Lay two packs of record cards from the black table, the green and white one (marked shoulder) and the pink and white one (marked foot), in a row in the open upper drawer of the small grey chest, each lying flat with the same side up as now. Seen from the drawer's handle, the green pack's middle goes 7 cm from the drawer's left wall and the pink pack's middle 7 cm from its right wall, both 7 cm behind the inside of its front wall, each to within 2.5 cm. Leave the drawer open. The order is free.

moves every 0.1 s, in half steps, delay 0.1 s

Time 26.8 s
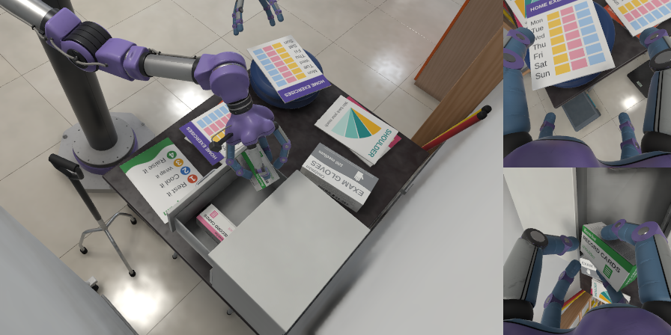C560 R533721374542582460506541591057t500468676i549494678m494544678r471500675 L534763560531567432438460433196t500610679i610500679m500390679r390500679

hold
hold
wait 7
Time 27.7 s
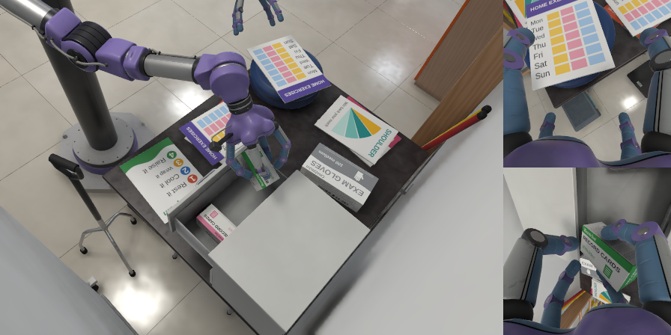C560 R533721374542582460506541591057t500468676i549494678m494544678r471500675 L534763560531567432438460433196t500610679i610500679m500390679r390500679

hold
hold
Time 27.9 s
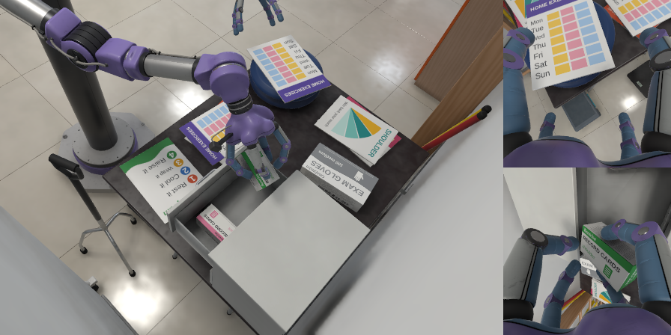C560 R533721374542582460506541591057t500468676i549494678m494544678r471500675 L534763560531567432438460433196t500610679i610500679m500390679r390500679

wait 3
R492516492502500502500
R486532483503500503500
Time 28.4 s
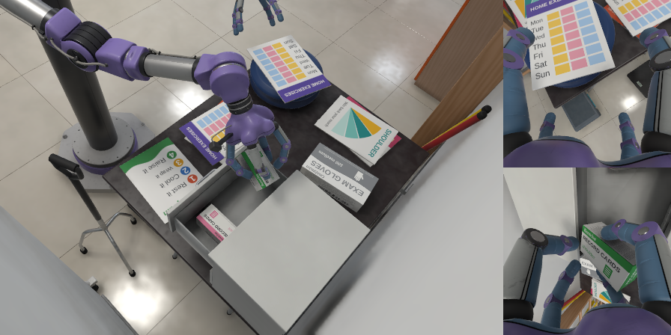C560 R533721374542582460506541591057t500468676i549494678m494544678r471500675 L534763560531567432438460433196t500610679i610500679m500390679r390500679

R482544475503500503500
R483546477504500501500
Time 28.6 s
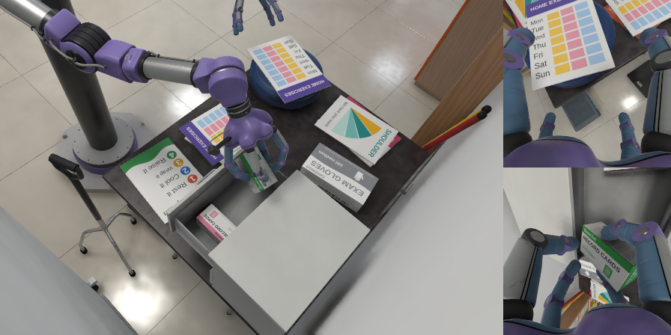C560 R532724372541583461506540591057t500468676i549494678m494544678r471500675 L534763560531567432438460433196t500610679i610500679m500390679r390500679

R490546484
R499546488
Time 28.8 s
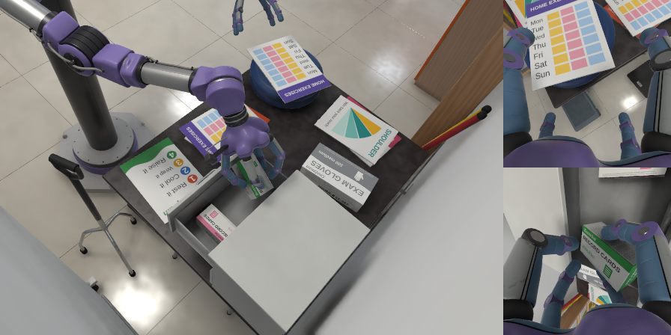C560 R530729370540583462505539592057t500468676i549494678m494544678r471500675 L534763560531567432438460433196t500610679i610500679m500390679r390500679

R505544495
R503540497
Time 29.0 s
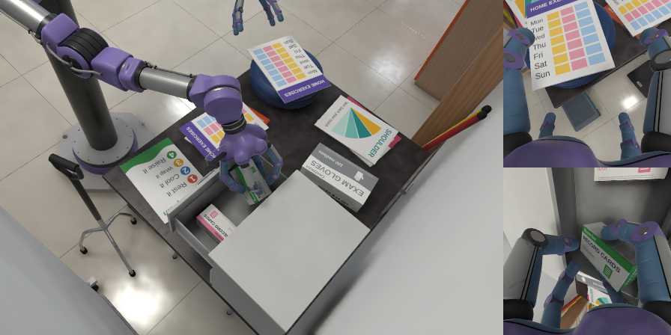C560 R530734369540584463506538592057t500468676i549494678m494544678r471500675 L534763560531567432438460433196t500610679i610500679m500390679r390500679

R503536497
R505536497
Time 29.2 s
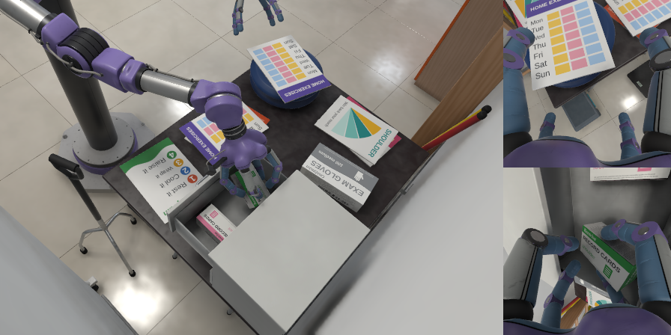C560 R530738368540584463506539592057t500468676i549494678m494544678r471500675 L534763560531567432438460433196t500610679i610500679m500390679r390500679

R505530495
R503528497
